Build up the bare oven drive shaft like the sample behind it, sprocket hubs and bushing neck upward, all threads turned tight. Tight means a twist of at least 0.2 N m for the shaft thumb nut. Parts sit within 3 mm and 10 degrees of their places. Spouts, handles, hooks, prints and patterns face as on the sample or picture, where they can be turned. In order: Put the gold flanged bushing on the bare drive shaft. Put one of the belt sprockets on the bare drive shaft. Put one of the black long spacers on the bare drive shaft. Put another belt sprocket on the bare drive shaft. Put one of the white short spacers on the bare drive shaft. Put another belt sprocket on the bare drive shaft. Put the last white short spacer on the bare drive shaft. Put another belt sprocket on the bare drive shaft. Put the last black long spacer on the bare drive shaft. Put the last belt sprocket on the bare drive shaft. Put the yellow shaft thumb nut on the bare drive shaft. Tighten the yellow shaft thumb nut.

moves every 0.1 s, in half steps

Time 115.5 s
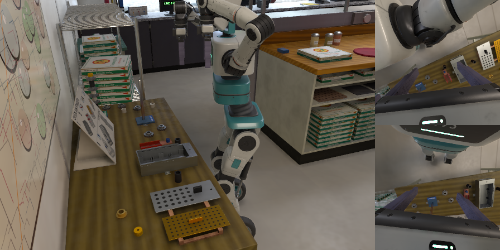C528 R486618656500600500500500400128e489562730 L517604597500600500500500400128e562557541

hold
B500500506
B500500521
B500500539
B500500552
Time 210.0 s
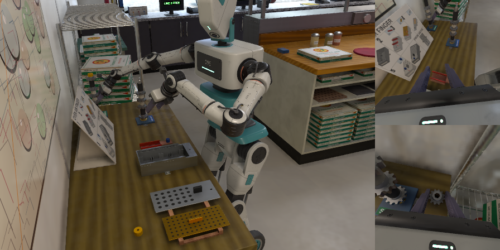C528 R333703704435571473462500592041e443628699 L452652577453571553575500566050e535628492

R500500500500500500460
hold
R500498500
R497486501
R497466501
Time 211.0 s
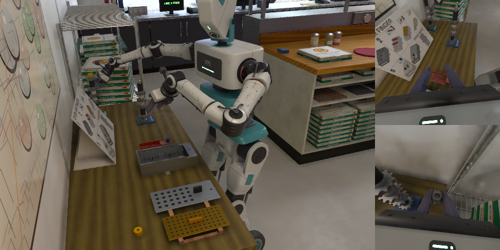C528 R332680704435571473462500593033e448612711 L452652577453571553575500566050e535628492

R500388500
R500386500
R501386498
R500386500
R501388498e500466496
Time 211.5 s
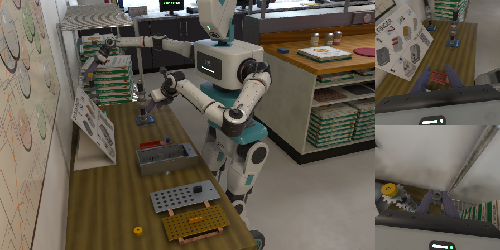C528 R333649704435571473462500593033e452604715 L452652577453571553575500566050e535628492

R509390491500498500500e504464497
R524396486500494500500
R551416473500488500500
R577442462499484502500
R594468453499480502500
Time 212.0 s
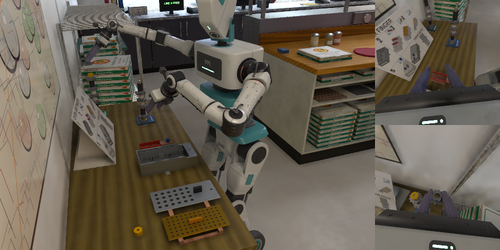C528 R343625699437571469456500590033e458600720 L452652577453571553575500566050e535628492

R601488448500478500500
R605498446498476499500
R607502446498476499500
R607502446498476499500e542546523
R606500444499476497500e541548518
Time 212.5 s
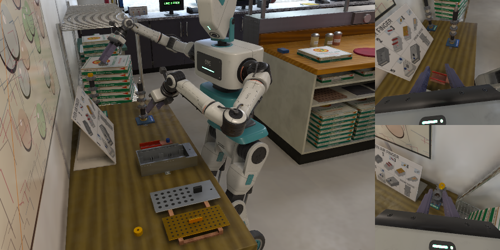C528 R371623685443570457439499579033e472613730 L452652577453571553575500566050e535628492

R606500444499476497500
R607502446499476497500
R608504447498476499500
R607506446498476499500
R600520450499478497500e534538505
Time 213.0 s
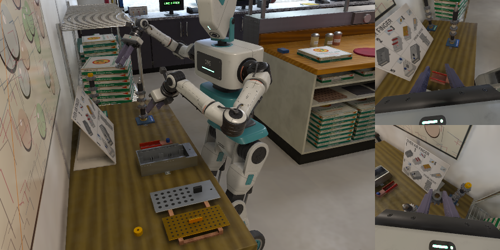C528 R402624669454570446423499564033e484625733 L452652577453571553575500566050e535628492

R594536453499480497500e538544502
R591538454498484499500e543542501
R588528455498488499500e541534500
R569518465e529524497
R544510478501494498500
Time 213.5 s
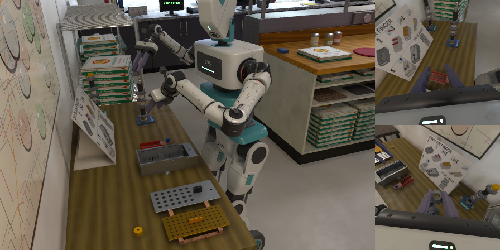C528 R421631659460570442417499556033e493634733 L452652577453571553575500566050e535627492

R522504489
R506502497
hold
hold
R501510498498498499500
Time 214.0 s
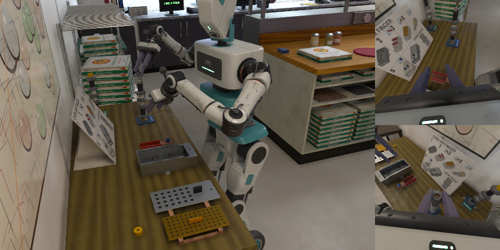C528 R424632657461571441416500555033e494634733 L452652577453571553575500566050e535627492

R502522496
R501528498500498500500
R500530500
R501528503
R502524501e515516497
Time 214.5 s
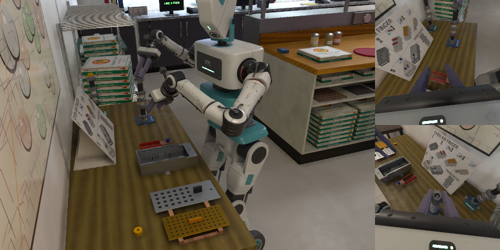C528 R424639657462571440415500553033e498636733 L452652577453571553575500566050e535627492

R500520500
R501518498
R501512498
hold
hold
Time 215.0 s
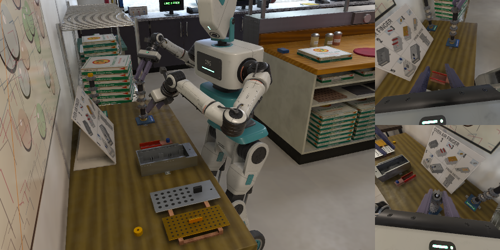C528 R424643657462571440416500554033e500638733 L452652577453571553575500566050e535627492

R501502498498500499517
hold
hold
hold
hold
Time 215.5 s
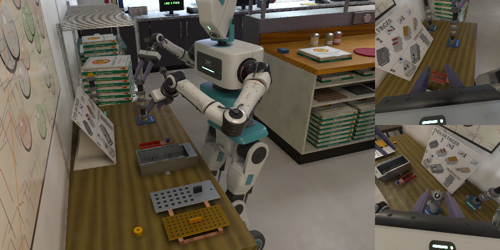C528 R424643657462570440416500554050e501639733 L452652577453571553575500566050e535628492

R500500500500500500500
L500500500
R506498510
R514494521
R524490540e526520494
R533488557e535526490
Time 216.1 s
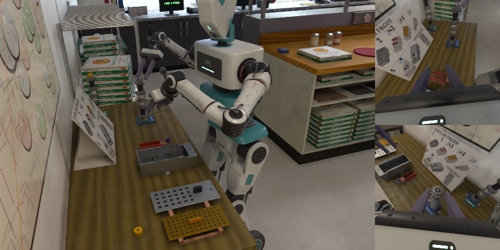C528 R428642663462570440416500554050e504641732 L452652577453571553575500566050e535628492

R539488562e540524490
R537488561e536518492
R529490548e523510495
R519494528e514504496
R508498514
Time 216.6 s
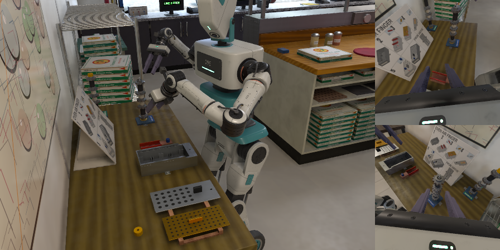C528 R436639675462570440416500554050e512645729 L452652577453571553575500566050e535628492

hold
hold
hold
B500500498
B500500490
B500500478
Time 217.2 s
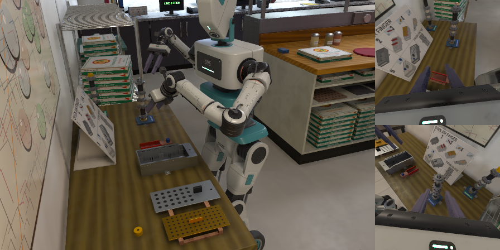C528 R437639677462571440416500555050e514645730 L452652578454571554576500565050e534628492

L499500502 B500500466
B500500456
R501500503 B500500446
B500500438
L499500502 B500500432
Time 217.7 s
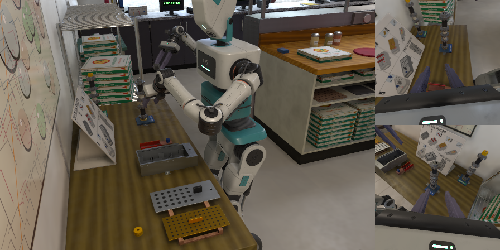C528 R449639696452570448427500569050e535645734 L446652596464571561586500551050e512628497

B500500427
B500500424
B500500422
B500500423
B500500425
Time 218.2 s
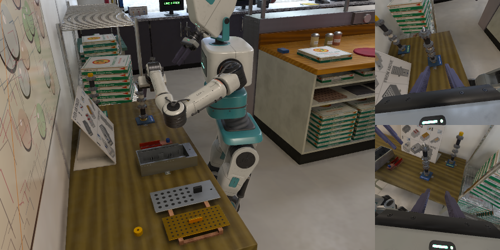C528 R479639724438570466452500588050e575645732 L445652629485571569598500521050e473628517

B500500429
B500500434
B500500442
B500500450
L501500498 B500500460
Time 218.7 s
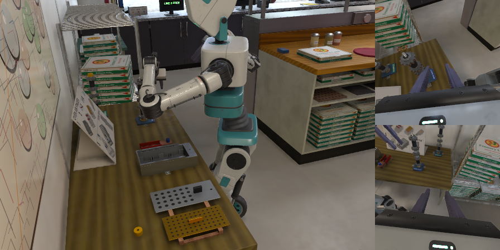C528 R503639736432570479471500596050e596645726 L450652651500571570600500500050e457628532

B500500471
R498500499 B500500483
R496500498 L499500497
hold
hold
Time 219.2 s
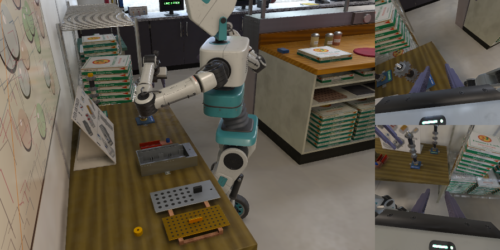C528 R510639738431570484477500597050e602645723 L452652656504571570600500495050e452628537

hold
L501500498
L500504484498500499500
L500508466496498500500
L500514436493496501500
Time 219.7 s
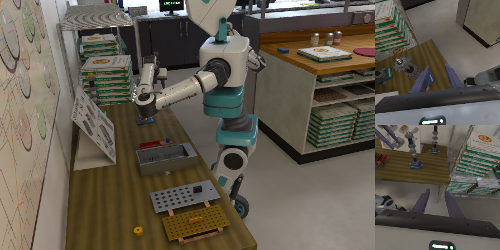C528 R510639738431571483477500597050e602645723 L452653651503572569600500496050e453627534

L500518411491494500500
L500522395489494499500
L499524390488494500500
L499524388487494500500
L501524389487494500500
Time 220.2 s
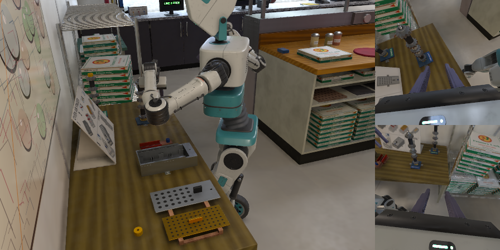C528 R510639738431570483477500597050e602645723 L451659622499579562600500502050e466625511

L501524389488494498500
L499524388488494498500
L499524388487494500500
L501524389487494500500
L499524388488494498500
